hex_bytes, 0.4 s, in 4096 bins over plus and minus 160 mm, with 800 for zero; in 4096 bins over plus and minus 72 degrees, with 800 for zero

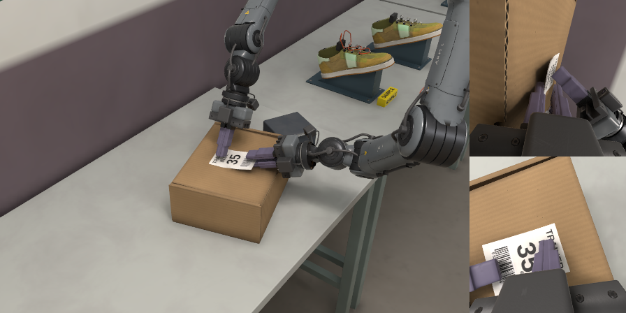R -32 794 1104, -24 87 -44, -88 -1 47, 0. L 47 795 1076, -90 31 32, -29 -95 10, 13. Base. Camera 930, 0 59 81, 100 0 0

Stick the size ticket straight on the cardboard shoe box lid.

8058037FD800800800FFC8068146A2800800800DBB800800800
